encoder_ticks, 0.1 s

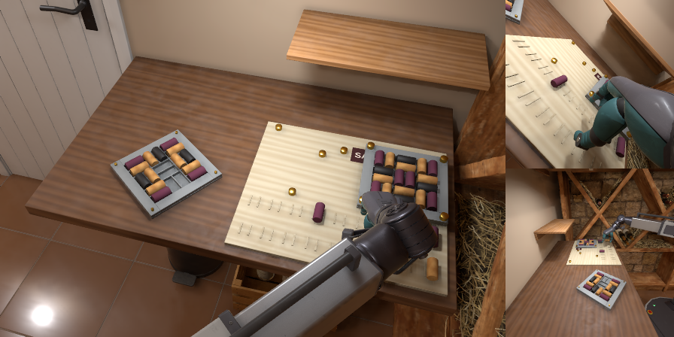R joints 54 93 185 35 -68 -59, 572 -526 932, 10 0 -99, 99 -3 10, 39, tips 14 7 122, 15 87 122, 6 36 86, -9 31 78, -18 32 70. Torso joints 584. Base. Camera 42 -300 1725, 66 1 -75, 1 -100 0
2661,3108,185,2451,1273,1382,39,14,7,122,15,87,122,6,36,86,-9,31,78,-18,32,70,584,0,0,2048

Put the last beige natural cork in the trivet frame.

2703,3107,204,2449,1280,1390,39,15,7,122,15,87,123,6,36,87,-9,31,78,-18,32,70,584,0,0,2048
